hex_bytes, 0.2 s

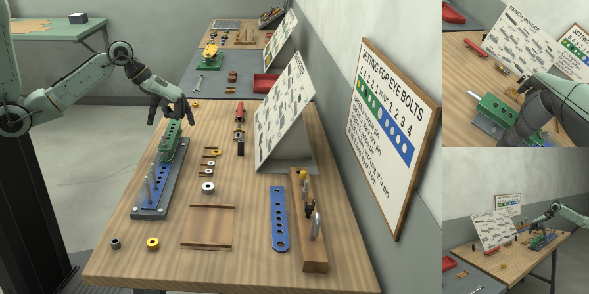R -167 513 1047, 0 100 3, 100 0 -5, 82, tips 19 -13 147, 20 124 148, 8 53 90, -13 48 82. Base. Camera 626, -1 50 86, 100 1 0

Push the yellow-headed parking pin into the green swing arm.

800800800800800800487800800800800800800800800800800800800800800800
